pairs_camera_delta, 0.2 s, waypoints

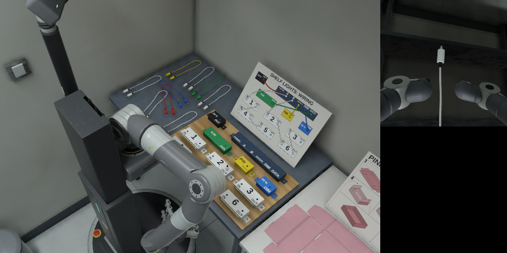R -11 426 1628, 45 -7 89, -80 -47 37, 25, tips 0 -25 157, 30 122 159, 0 23 160, -30 123 157. Base. Camera 2187, 0 -64 -76

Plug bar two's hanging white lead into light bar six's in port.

position x=+17 y=+1 z=+34 rotation rx=-2.0 ry=+0.2 rz=-0.1 grip=-4 thumb thumb_x=+0 thumb_y=+1 thumb_z=+0 index index_x=+0 index_y=+4 index_z=-3 middle middle_x=+0 middle_y=+0 middle_z=+1 ring ring_x=+0 ring_y=+1 ring_z=-1 | base forward=+0 left=+0 turn_left=+0.0
